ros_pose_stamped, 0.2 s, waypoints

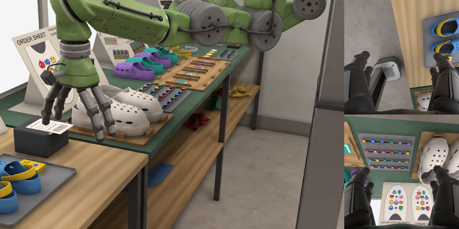R 465 -205 233, 26 0 -97, -3 100 0, 126, tips 18 -74 147, 18 74 147, -18 74 147, -18 -74 147. L 415 594 227, 0 0 -100, 97 -26 0, 126, tips 18 74 147, 18 -74 147, -18 -74 147, -18 74 147. Base. Camera -38 1454 626, 26 -90 -36, -96 -29 4
right_pose: {position: {x: 0.4651, y: -0.2046, z: 0.2332}, orientation: {x: -0.017, y: 0.991, z: 0.000, w: 0.131}}
right_gripper: {position: 0.1261}
right_thumb: {thumb_x: 0.0184, thumb_y: -0.0738, thumb_z: 0.1467}
right_index: {index_x: 0.0184, index_y: 0.0737, index_z: 0.1467}
right_middle: {middle_x: -0.0184, middle_y: 0.0737, middle_z: 0.1467}
right_ring: {ring_x: -0.0184, ring_y: -0.0737, ring_z: 0.1467}
left_pose: {position: {x: 0.4145, y: 0.5937, z: 0.2270}, orientation: {x: 0.794, y: 0.607, z: -0.002, w: 0.001}}
left_gripper: {position: 0.1261}
left_thumb: {thumb_x: 0.0184, thumb_y: 0.0740, thumb_z: 0.1466}
left_index: {index_x: 0.0184, index_y: -0.0741, index_z: 0.1465}
left_middle: {middle_x: -0.0184, middle_y: -0.0741, middle_z: 0.1465}
left_ring: {ring_x: -0.0184, ring_y: 0.0741, ring_z: 0.1465}
base: {forward: 0.0000, left: 0.0000, turn_left: 0.000}

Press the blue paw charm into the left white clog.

right_pose: {position: {x: 0.4650, y: -0.2043, z: 0.2333}, orientation: {x: -0.017, y: 0.991, z: 0.000, w: 0.131}}
left_pose: {position: {x: 0.4143, y: 0.5939, z: 0.2270}, orientation: {x: 0.794, y: 0.608, z: -0.002, w: 0.002}}
base: {forward: 0.0058, left: 0.0040, turn_left: -0.028}
